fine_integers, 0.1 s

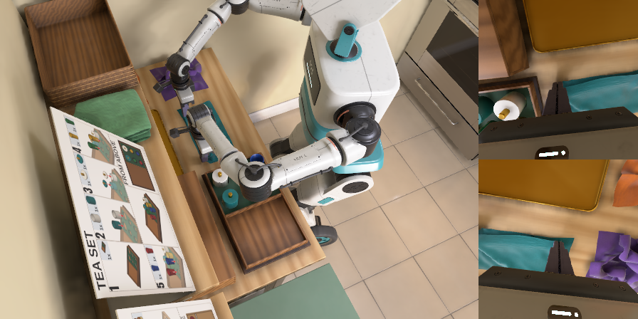R 556 -120 29, 0 0 -100, 35 -94 0, 2. L 489 87 30, 0 0 -100, 35 -94 0, 2. Base. Camera 435 778 1230, -5 -49 -87, -100 6 3
55598,-11985,2890,30907,5512,69,172,48853,8727,2988,30878,5583,-25,161,0,0,0

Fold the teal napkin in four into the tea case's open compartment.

55662,-12022,2764,30910,5495,73,287,48882,8755,2818,30886,5593,4,225,-2,2,1
